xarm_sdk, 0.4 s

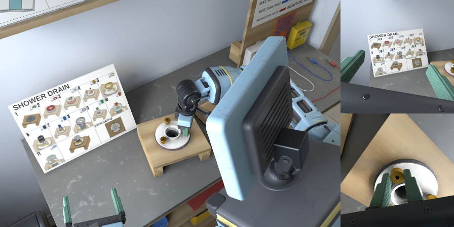R 518 -80 966, 0 0 -100, -54 84 0, 24. L 414 373 1180, 93 -36 -7, -36 -88 -29, 110. Base. Camera 18 448 1910, 49 -43 -76, -67 -74 -1
right.set_servo_cartesian([517.9, -79.6, 965.6, -179.8, -0.1, -147.0])
right.set_gripper_position(184)
left.set_servo_cartesian([414.0, 372.8, 1180.0, -103.5, -72.5, -98.3])
left.set_gripper_position(850)
base.move(0.0, 0.0, 0.0)

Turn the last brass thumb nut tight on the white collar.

right.set_servo_cartesian([517.3, -79.0, 965.6, -179.8, -0.1, -196.1])
right.set_gripper_position(0)
left.set_servo_cartesian([414.0, 372.9, 1180.1, -103.4, -72.5, -98.3])
base.move(0.0, -0.1, 0.0)
